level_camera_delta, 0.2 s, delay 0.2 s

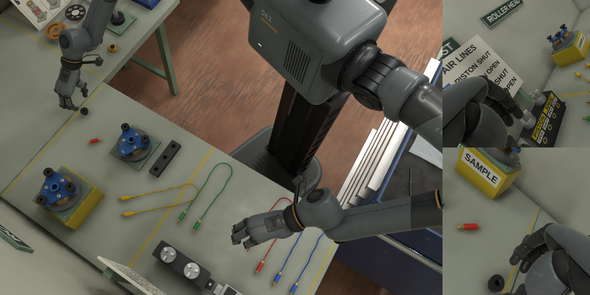R -506 1087 654, 0 100 0, -52 0 -85, 40, tips 17 19 124, 26 75 125, 6 75 124, -13 40 67. L 57 952 168, -34 93 -16, 90 37 22, 36, tips 17 -21 124, 26 -73 125, 6 -73 125, -13 -40 67. Camera 2023, -1 92 40, 100 1 0

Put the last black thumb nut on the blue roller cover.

R498517501500499500499t500500500i500500500r500500500 L501500500500500500499t500500500i500500500m500500500r500500500
